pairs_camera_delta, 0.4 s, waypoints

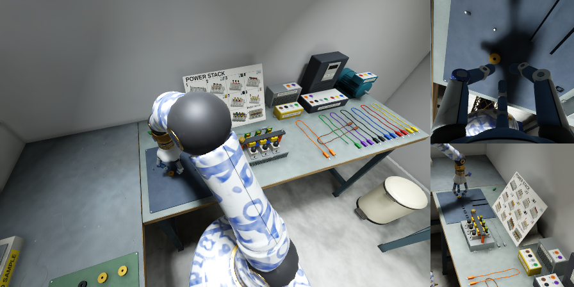R -172 99 747, 0 66 75, 96 -21 18, 30, tips 0 -23 146, 20 11 146, -20 12 147. Base. Camera 689, 0 -65 -76

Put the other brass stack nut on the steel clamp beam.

position x=-20 y=+15 z=+8 rotation rx=+0.0 ry=-1.7 rz=-1.2 grip=-1 thumb thumb_x=+0 thumb_y=+1 thumb_z=+0 index index_x=+0 index_y=+0 index_z=+0 middle middle_x=+0 middle_y=+1 middle_z=+0 | base forward=+0 left=+0 turn_left=+0.0
